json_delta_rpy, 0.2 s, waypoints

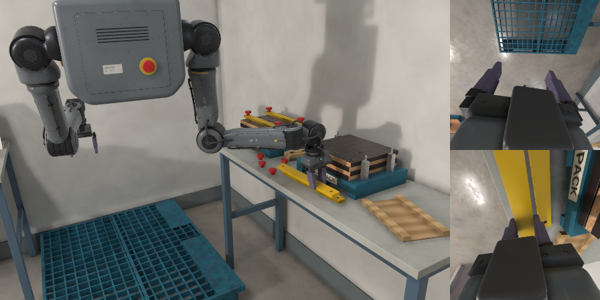R -65 -625 917, 1 -13 -99, 15 -98 13, 35. L 525 214 977, 0 0 -100, 0 -100 0, 94. Base. Camera -1128 45 1501, 90 -27 -34, -30 -95 -5

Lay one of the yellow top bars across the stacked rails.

{"right": {"position": {"x": 6.5, "y": -15.4, "z": 49.2}, "rotation": {"roll": -4.5, "pitch": -0.1, "yaw": -0.3}, "grip": 0.27}, "left": {"position": {"x": 0.0, "y": -0.5, "z": 0.0}}}
